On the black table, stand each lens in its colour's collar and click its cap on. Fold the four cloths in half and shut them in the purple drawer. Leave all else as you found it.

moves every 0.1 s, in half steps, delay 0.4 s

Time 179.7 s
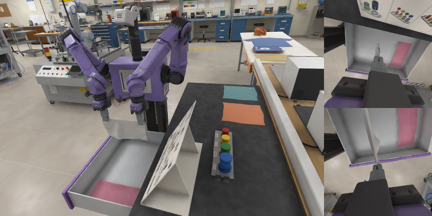C530 R416638458500600500473500404002e374539515 L465638444500600500474500403002e520534484

hold
hold
hold
hold
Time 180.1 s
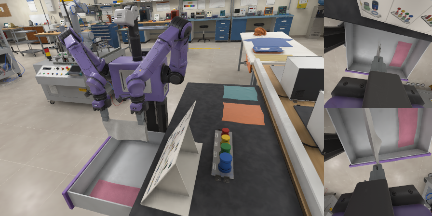C530 R416638458500600500473500404002e374539515 L465638444500600500474500403002e520534484

hold
hold
hold
hold
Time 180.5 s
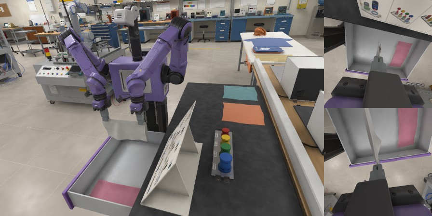C530 R416638458500600500473500404002e374539515 L465638444500600500474500403002e520534484

R493512479 L493512479
R484524458 L486524456
R477536437 L479536436
R474542427 L473542425500502500500
